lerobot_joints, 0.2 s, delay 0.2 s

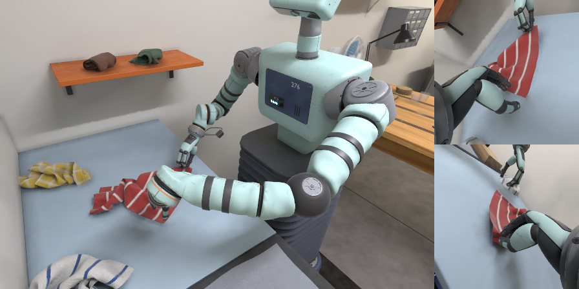R joints 3 37 -23 138 38 -83 49, 373 -172 835, 16 5 -99, 93 34 17, 0, tips 14 35 102, 18 48 104, 4 49 104. L joints 69 28 -54 66 114 -75 -30, 553 9 866, 0 -3 -100, 0 100 -3, 36, tips 13 -15 104, 18 -64 106, 4 -64 105. Torso joints 236. Base. Camera 729 511 1414, -49 -69 -53, -82 56 3
{"right_j1.pos": 2.5, "right_j2.pos": 36.9, "right_j3.pos": -23.0, "right_j4.pos": 138.5, "right_j5.pos": 37.6, "right_j6.pos": -83.1, "right_j7.pos": 49.4, "right_grip.pos": 1, "right_thumb_x.pos": 13.9, "right_thumb_y.pos": 35.1, "right_thumb_z.pos": 102.0, "right_index_x.pos": 17.6, "right_index_y.pos": 47.6, "right_index_z.pos": 103.6, "right_middle_x.pos": 3.5, "right_middle_y.pos": 48.7, "right_middle_z.pos": 104.0, "left_j1.pos": 69.3, "left_j2.pos": 28.2, "left_j3.pos": -54.2, "left_j4.pos": 65.9, "left_j5.pos": 114.4, "left_j6.pos": -75.3, "left_j7.pos": -30.2, "left_grip.pos": 45, "left_thumb_x.pos": 12.7, "left_thumb_y.pos": -15.0, "left_thumb_z.pos": 104.2, "left_index_x.pos": 17.8, "left_index_y.pos": -63.5, "left_index_z.pos": 105.6, "left_middle_x.pos": 3.6, "left_middle_y.pos": -63.8, "left_middle_z.pos": 105.1, "t1.pos": 236.2, "forward.pos": 0.0, "left.pos": 0.0, "turn_left.pos": 0.0}

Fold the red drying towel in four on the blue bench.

{"right_j1.pos": 2.5, "right_j2.pos": 36.9, "right_j3.pos": -23.1, "right_j4.pos": 138.5, "right_j5.pos": 37.5, "right_j6.pos": -83.2, "right_j7.pos": 49.4, "right_grip.pos": 0, "right_thumb_x.pos": 13.7, "right_thumb_y.pos": 38.0, "right_thumb_z.pos": 101.0, "right_index_x.pos": 17.5, "right_index_y.pos": 45.0, "right_index_z.pos": 102.7, "right_middle_x.pos": 3.6, "right_middle_y.pos": 47.7, "right_middle_z.pos": 103.7, "left_j1.pos": 70.1, "left_j2.pos": 19.8, "left_j3.pos": -54.6, "left_j4.pos": 55.6, "left_j5.pos": 116.3, "left_j6.pos": -78.8, "left_j7.pos": -40.2, "left_grip.pos": 44, "left_thumb_x.pos": 12.9, "left_thumb_y.pos": -14.8, "left_thumb_z.pos": 104.2, "left_index_x.pos": 17.8, "left_index_y.pos": -63.2, "left_index_z.pos": 105.8, "left_middle_x.pos": 3.6, "left_middle_y.pos": -64.2, "left_middle_z.pos": 105.0, "t1.pos": 236.2, "forward.pos": 0.0, "left.pos": 0.0, "turn_left.pos": 0.0}
